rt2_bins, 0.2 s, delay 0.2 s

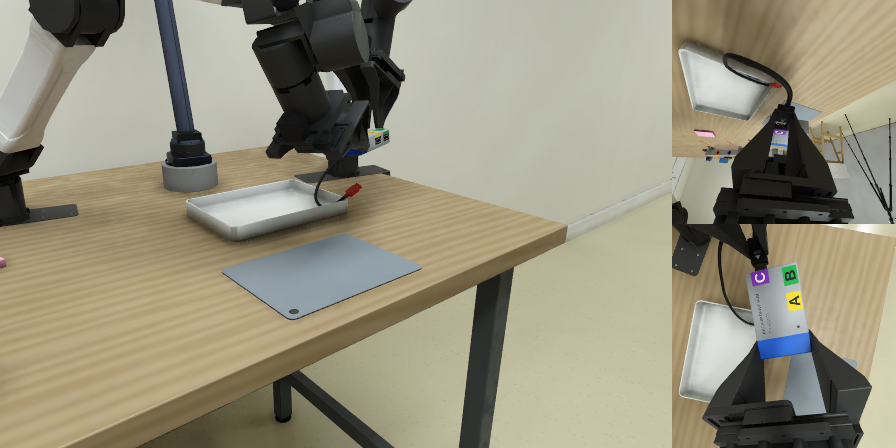R 338 141 127, -21 50 -84, 85 51 9, 60. L 267 235 131, 30 -35 -89, 86 49 10, 19. Camera 949 -218 263, -82 46 -34, 49 87 1

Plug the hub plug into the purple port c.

0 128 128 128 128 128 128 86 129 127 128 130 128 129 225
